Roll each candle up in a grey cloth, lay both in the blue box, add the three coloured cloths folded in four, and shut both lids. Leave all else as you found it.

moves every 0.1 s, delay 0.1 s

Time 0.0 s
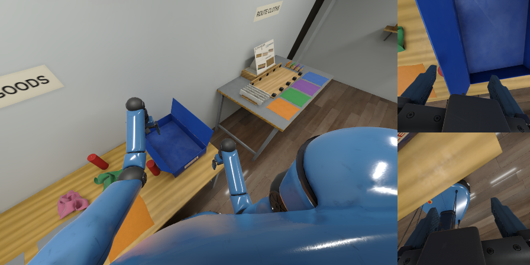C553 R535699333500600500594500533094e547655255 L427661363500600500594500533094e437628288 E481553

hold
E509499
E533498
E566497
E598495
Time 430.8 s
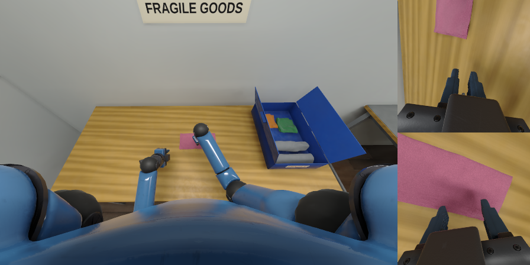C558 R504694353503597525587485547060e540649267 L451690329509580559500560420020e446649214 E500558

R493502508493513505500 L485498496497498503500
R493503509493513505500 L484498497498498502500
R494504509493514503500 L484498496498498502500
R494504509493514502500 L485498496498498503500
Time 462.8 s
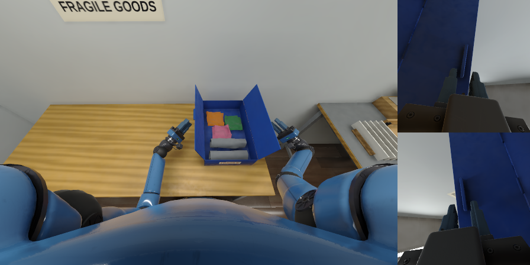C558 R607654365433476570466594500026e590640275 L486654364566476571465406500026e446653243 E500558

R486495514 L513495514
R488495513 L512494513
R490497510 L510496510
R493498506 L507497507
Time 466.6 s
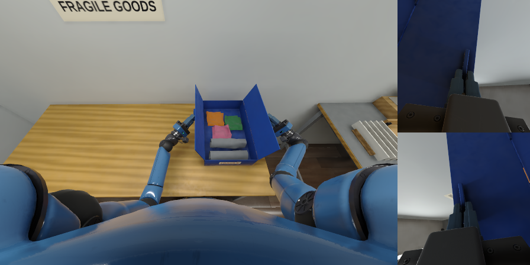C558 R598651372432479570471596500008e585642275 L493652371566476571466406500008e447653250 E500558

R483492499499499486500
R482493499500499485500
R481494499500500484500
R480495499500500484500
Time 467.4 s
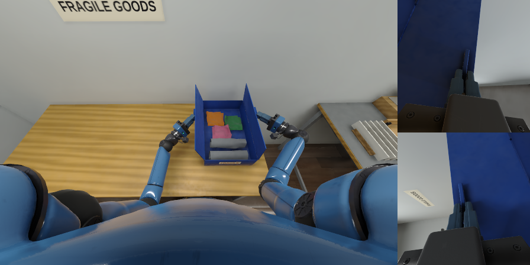C558 R582648372430512570518598500008e573648268 L493652371566476571466406500008e446653251 E500558

R479502499500500484500
R479503499500500484500
R479505499499500484500
R479506499499500485500
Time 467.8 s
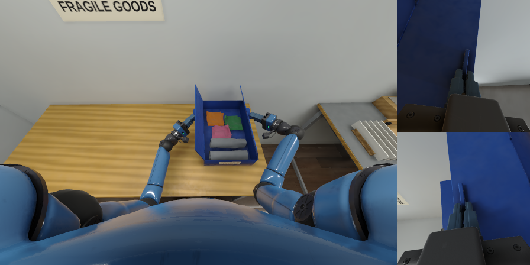C558 R573650372436530570543590501008e568649265 L493652371566476571467406500008e446653251 E500558

R480507498499500485500
R481508499500500484500
R481510499500500484500
R482511499499500485500
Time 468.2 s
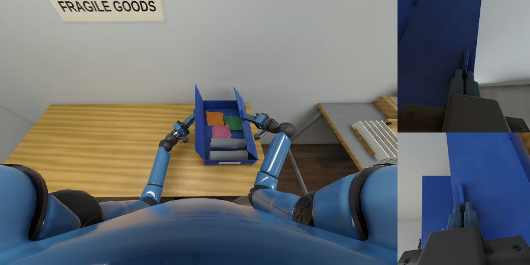C558 R565654372446546570565576501008e563651262 L493652371566476571467406500008e446653251 E500558

R482512499499500485500
R483513498499500485500
R484514498500500485500
R485514498500500485500
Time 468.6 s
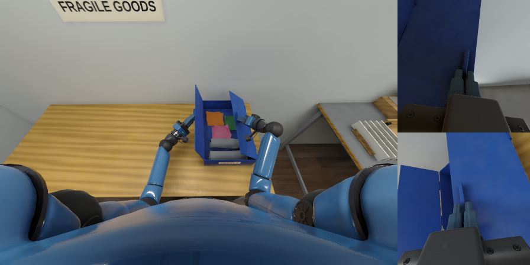C558 R559660372459558571582557500008e558652258 L493652371566476571467406500008e446653251 E500558

R487514498499500486500
R488514499499500487500
R489514499499500488500
R490514499499500489500
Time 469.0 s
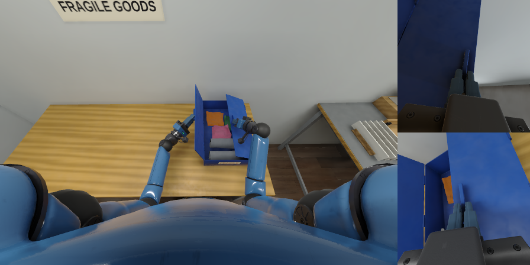C558 R554667372474566571593536501008e556653255 L493652371566476571467406500008e446653251 E500558

R492513499499500490500
R493512498499500491500
R494511499499500492500
R494510499499500494500
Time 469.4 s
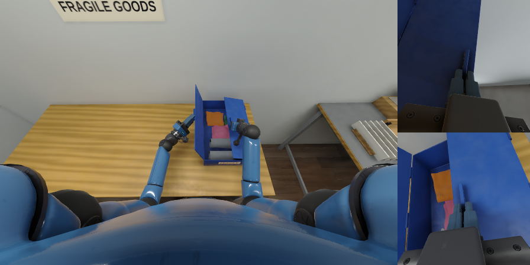C558 R552672372486569571598518501008e554653253 L493652371566476571467406500008e446653251 E500558

R495506499499500497500
hold
hold
hold
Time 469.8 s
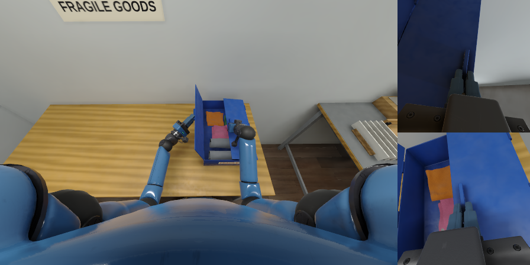C558 R551675372492570571599511501008e554653252 L493652371566476571467406500008e446653251 E500558

R496502498
R495504498499500500500
R494506498
R494507498499500500500
R494506498499500499500
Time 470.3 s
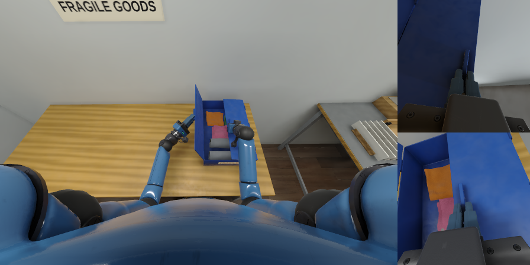C558 R551676372493570571600509501008e553653252 L493652371566477571467406500008e446653251 E500558

R499498499500500500500 L499500500500500500500
R499496499
hold
R498500499499500501500
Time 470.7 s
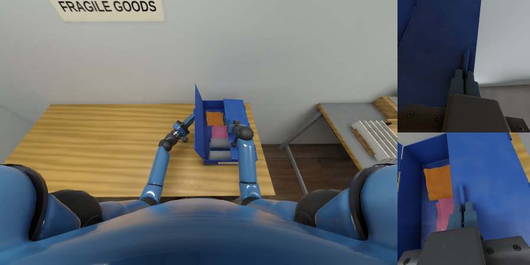C558 R551676372494570571600508501008e554653252 L493652371566477571467405500008e446653251 E500558

hold
hold
R497502498498500498500
R497503497498500496500
R497503497499500497500
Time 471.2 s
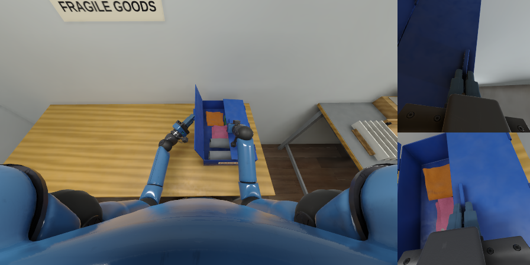C558 R551676372496571571600506501008e553653252 L492652371566477571467406500008e446653251 E500558

R498503497499500497500
R498504497
R498504498499500498500
R498504498499500498500
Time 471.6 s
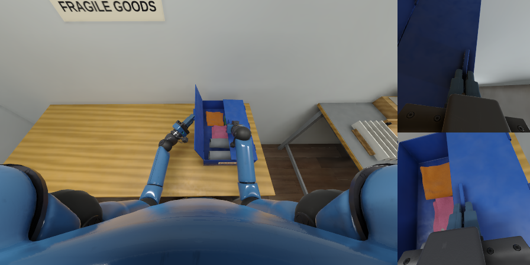C558 R551677372498571571600502501008e553653252 L492652371566477571467406500008e446653251 E500558

R498504498499500498500
hold
R499504497
R499504497
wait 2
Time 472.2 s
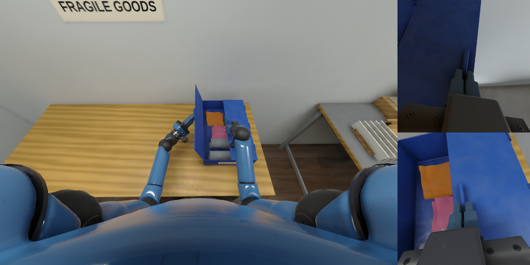C558 R551678372500571571600500501008e553653252 L493652371566477571467406500008e447653251 E500558

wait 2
R499504498
R499505498
R499506497
R499506497
hold
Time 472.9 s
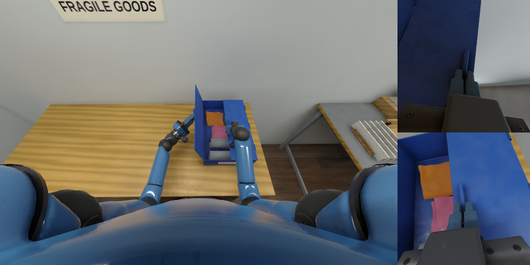C558 R551678372500571571600499501008e553653252 L493652371566477571467406500008e447653251 E500558

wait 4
R499504497499500500508
R499503497499500500510
hold
R499502497
hold
hold
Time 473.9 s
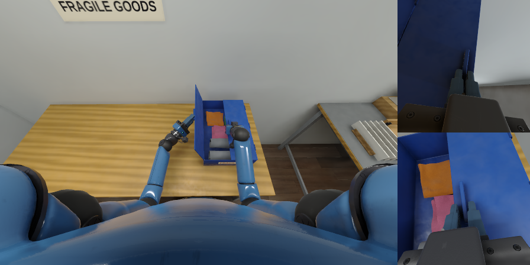C558 R550679371500571570600499501018e553653252 L493652371566477571467406500008e447653251 E500558

hold
L500499499
R500499500
R500491497
R502483492500500500532
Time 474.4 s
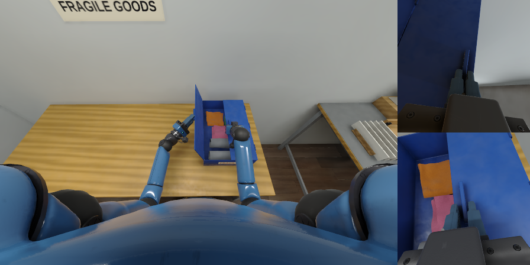C558 R550678371500571570600499501018e553653251 L493652371566477571467406500008e447653251 E500558

R506478485
R512475481
R517477478
R521480477 L501499499
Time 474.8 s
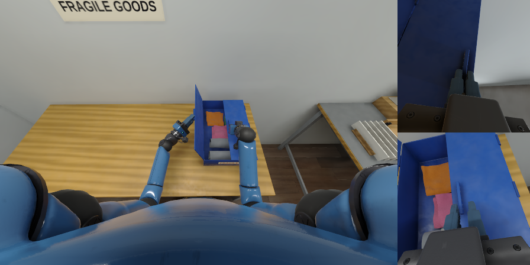C558 R554668364500571570600499501023e554653248 L493652371566477571467406500008e447653251 E500558

R523481476 L504498499500500502500
R524482475501500500515 L507496499500500506500
R526485475 L511495499500500509500
R527488476 L514494499500500512500
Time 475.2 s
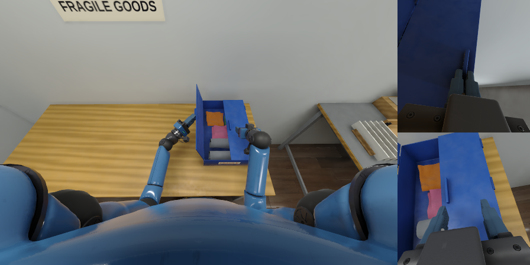C558 R564660354500571571600499501060e554653242 L495651371568481571474404500008e447653250 E500558

R529491477 L517494499500500514500
R530492477 L518494499500500515500
R530494477 L519495499500500515500
R531494477 L520496499500500515500
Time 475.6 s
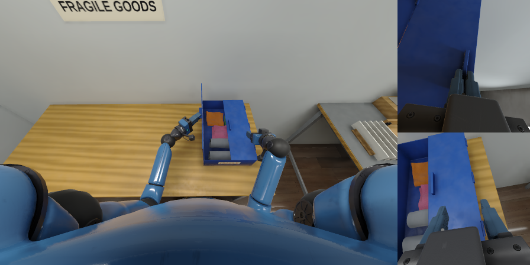C558 R577656343499570571600500501060e551653237 L502649371570498571497400500008e447653250 E500558

R531494477 L520497499500501516500
R529495478 L520498499500501516500
R523496483 L521499499500501516500
R516497488 L521500499500501515500
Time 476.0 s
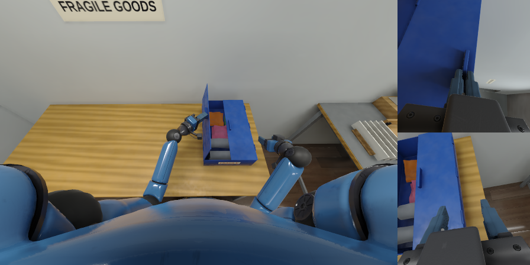C558 R590654334499570571600500501060e549653236 L511649371568516571523403501008e449653253 E500558

R508498494 L520501499500501515500
L520502499500501515500
R501500499 L520503499500501516500
L519502499500501516500
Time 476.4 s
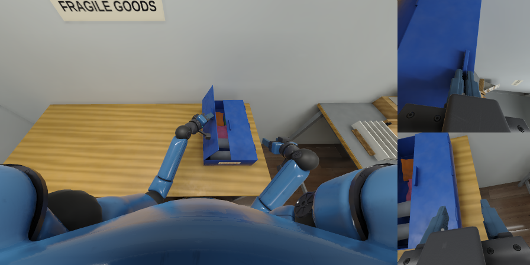C558 R593653332500571571600499501060e549653237 L519651371561533572547412501008e452652257 E500558

L519503499500501515500
L519504499500501515500
R500499499 L518506499500501516500
L518507499499501516500
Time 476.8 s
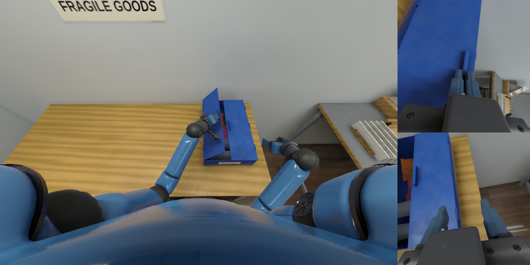C558 R593653332500571571600499501060e549653237 L527655371551548572568426501008e458651262 E500558

L517508499499501516500
L517509499500501516504
L515510499500501517500
L514511499499501517500
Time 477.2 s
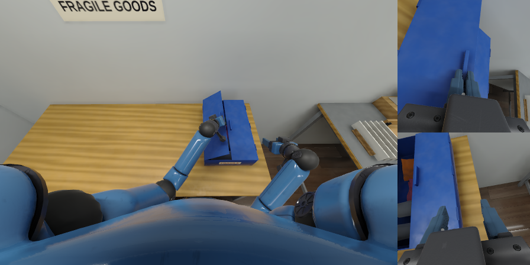C558 R593653332500571571600499501060e549653237 L533661371537559571584445502008e464648267 E500558

L512511499499501516500
L511511499500501515500
L510512499500501514500
L509512499499501513500
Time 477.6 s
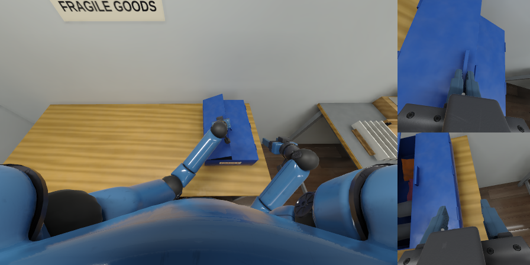C558 R593653332500571571600499501060e549653237 L537667372523567571594466501008e471645271 E500558

L507510499499501512500
L506509499499501511500
L505509499499501510500
L504508499499501509500
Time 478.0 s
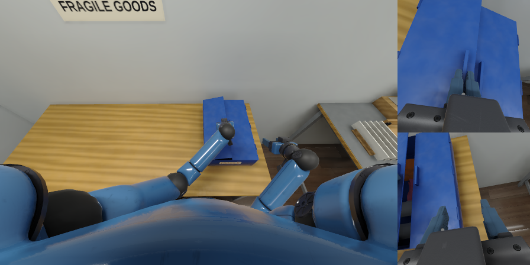C558 R593653332500571571600499501060e549653237 L539672372511570571598483501008e477642274 E500558

L503504499
hold
hold
L502502499499501503500
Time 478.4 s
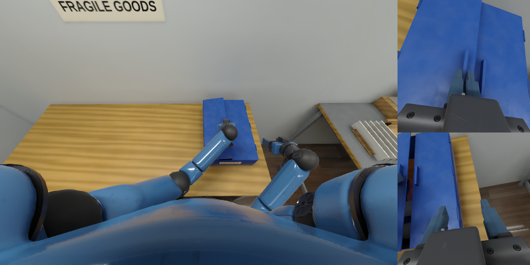C558 R593653332500571571600499501060e549653237 L540673372508570571599488501008e479641274 E500558

L502505499499501505500
L502506499499501505500
L502505499499501505500
L501505499499501505500
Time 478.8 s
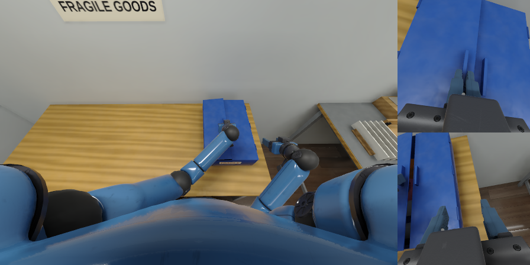C558 R593653332500571571600499501060e549653238 L540675372504571571600493501008e480640275 E500558

L501505499499500505500
L501504499499500504500
L500503499499501503500
L500503499
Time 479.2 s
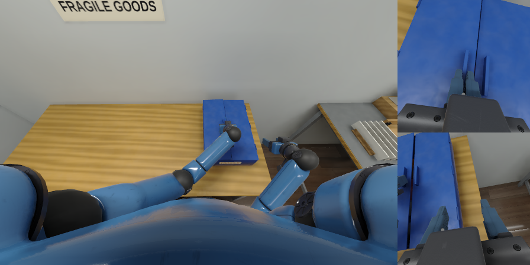C558 R593653332500571571600499501060e549653237 L541677372500571571600499501008e482639276 E500558

L500503499499500502500
L500503499
L500504499
hold
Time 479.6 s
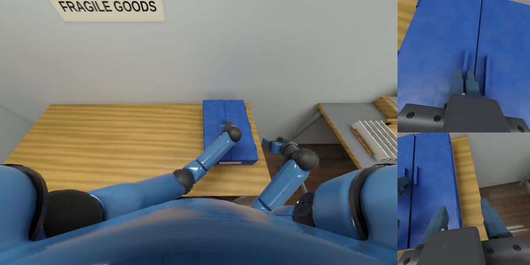C558 R593653332500571571600499501060e549653238 L541678372499571571600500501008e483639276 E500558

hold
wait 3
L500502499
L500503499
L500503499
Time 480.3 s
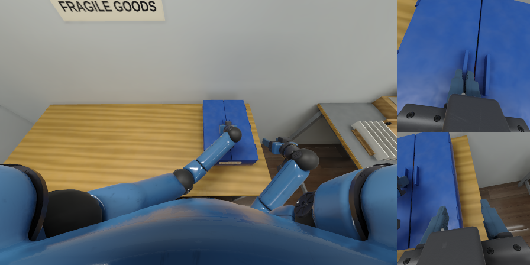C558 R593653332500571571600499501060e549653238 L541679372499571570600500501008e483639276 E500558

L499504499
hold
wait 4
L499505499500500501510
L499505499500500501509
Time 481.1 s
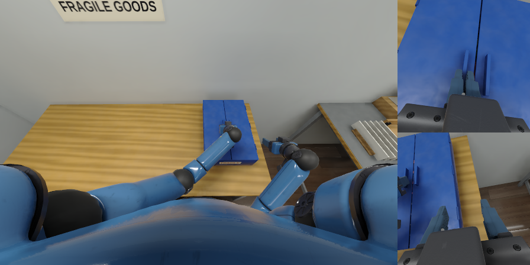C558 R593653332500571571600499501060e549653238 L541679372499571571600500501008e483639277 E500558

L499504499
hold
L499503499
hold
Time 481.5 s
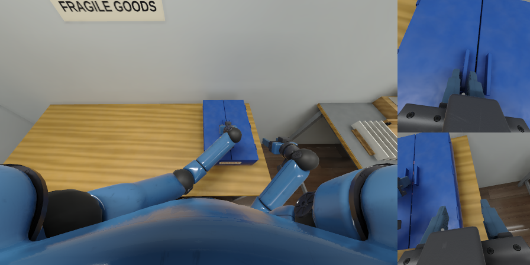C558 R593653332500571571600499501060e549653238 L541679372498571571600501501017e483639276 E500558

L500501500
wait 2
L500492496
L499482491499500499540
L494475486499500499540
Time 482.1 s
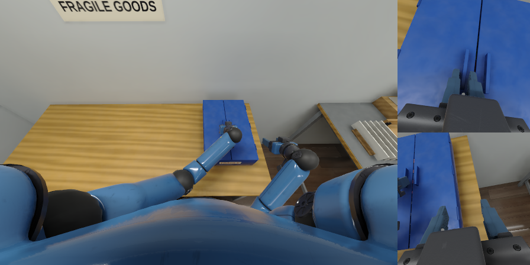C558 R593653332500571571600499501060e549653237 L541677370498571570600501501017e482639276 E500558

L486473482500500500540
L477476480500500500540
L471479480500500500538
L468482480
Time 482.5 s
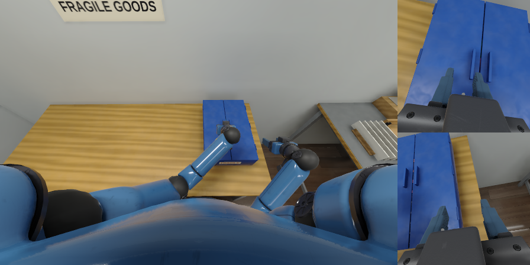C558 R593653332500570571600499501060e549653238 L533666362499571570600500501044e477643271 E500558

L467483479
L466486480
L464490482
L461494483
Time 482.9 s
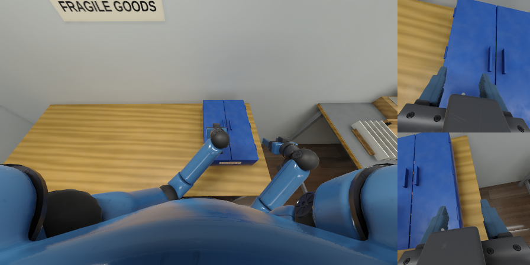C558 R593653332500571571600499501060e549653238 L519659353500571570600500500060e467649263 E500558

L460496484
L460497485
L460498485
L460499485
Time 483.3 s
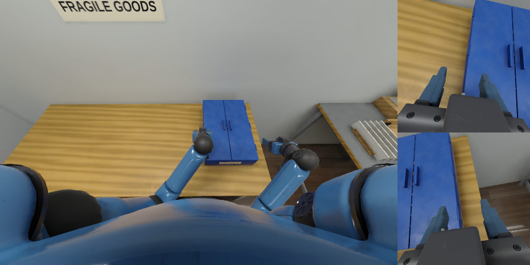C558 R593653332500571571600499501060e549653238 L502657346500571570600500501060e456652254 E500558

L460498485
L461498485
L460498485
L460498485
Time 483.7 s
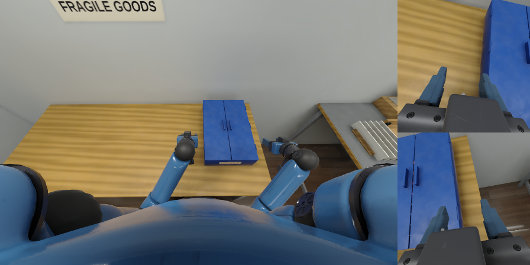C558 R593653332500571571600499501060e549653238 L484657339500571570600500500060e446653242 E500558

L462498485
L470499488
L479499492
L490499496
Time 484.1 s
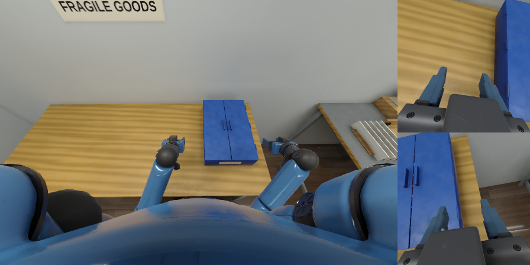C558 R593653332500570571600499501060e549653238 L470656334499571570600500501060e440652230 E500558

L497500499
hold
hold
hold
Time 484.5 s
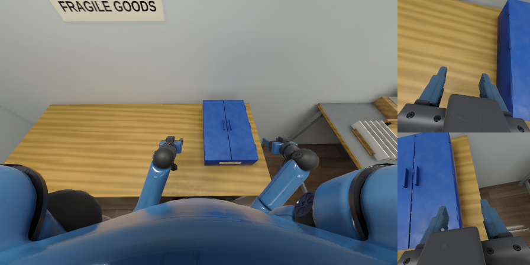C558 R593653332500571571600499501060e549653238 L468656333499571570600500501060e439652228 E500558

hold
hold
hold
hold
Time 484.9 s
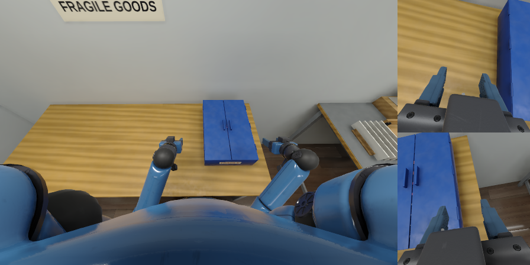C558 R593653332500571571600499501060e549653238 L468656333499571570600500501060e439652228 E500558

hold
hold
hold
hold
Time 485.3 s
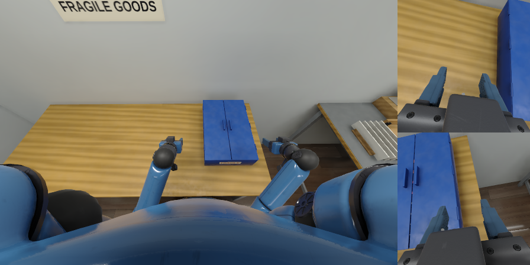C558 R593653332500571571600499501060e549653238 L468656333499571570600500501060e439652228 E500558

done
